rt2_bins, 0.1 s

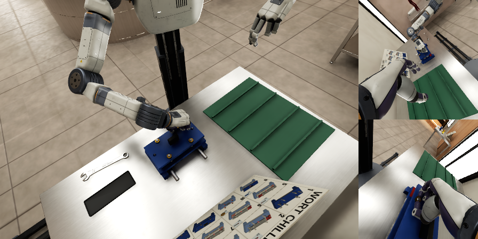R 476 -114 84, 0 -1 -100, -34 94 -1, 5, tips 18 32 105, 18 61 107, 7 43 72, -10 40 65, -22 40 58. L 388 244 347, 0 0 -100, -37 93 0, 70, tips 15 -5 125, 24 -89 125, 6 -89 125, -10 -40 66, -22 -40 59. Base. Camera 898 -171 745, -57 9 -82, 29 95 -10

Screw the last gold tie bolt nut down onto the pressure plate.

0 129 128 128 127 126 86 255 128 127 128 128 129 129 128 128 127 128 128 127 128 128 128 128 128 128 128 128 128 68 128 128 128 128 128 128 128 128 128 128 128 128 128 128 128 128 128 128
